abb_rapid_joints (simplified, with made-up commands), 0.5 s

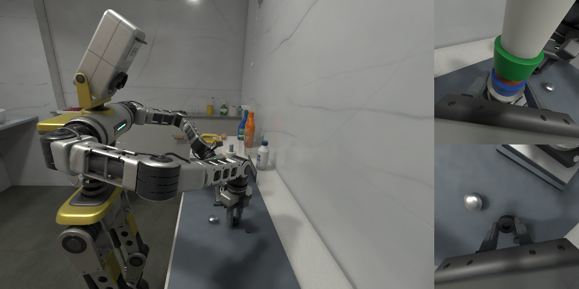R joints 89 29 -103 76 -87 77 -83, 523 -158 35, 0 0 -100, 77 64 0, 34. L joints 75 39 -95 109 -156 31 58, 519 5 98, 62 -62 -48, -71 -70 -1, 71. Torso joints 475. Base. Camera 414 -752 539, 6 93 -35, 100 -5 4
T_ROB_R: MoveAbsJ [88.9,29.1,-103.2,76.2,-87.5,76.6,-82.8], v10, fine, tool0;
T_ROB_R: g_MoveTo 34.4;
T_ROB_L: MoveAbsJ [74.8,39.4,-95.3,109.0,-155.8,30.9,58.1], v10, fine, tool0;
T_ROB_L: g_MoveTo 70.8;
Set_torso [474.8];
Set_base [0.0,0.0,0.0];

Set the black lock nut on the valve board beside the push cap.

T_ROB_R: MoveAbsJ [88.2,28.8,-103.3,75.7,-87.9,76.0,-82.8], v20, fine, tool0;
T_ROB_R: g_MoveTo 23.9;
T_ROB_L: MoveAbsJ [76.3,39.2,-96.3,109.0,-153.0,31.9,57.0], v30, fine, tool0;
T_ROB_L: g_MoveTo 60.0;
